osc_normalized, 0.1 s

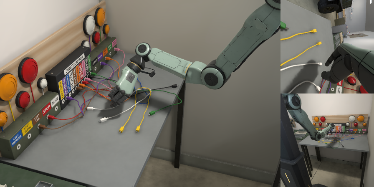R 686 38 76, 62 19 -76, -29 96 0, 10, tips 19 35 148, 21 77 150, 8 53 90, -13 48 80. Base. Camera 139 1116 880, 31 -79 -54, -93 -35 -1

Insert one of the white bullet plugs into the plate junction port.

[0.000, 0.000, 0.000, 0.000, 0.000, 0.000, 0.81, 0.000, 0.000, 0.000, 0.000, 0.000, 0.000, 0.000, 0.000, 0.000, 0.000, 0.000, 0.000, 0.089, 0.000, 0.000]
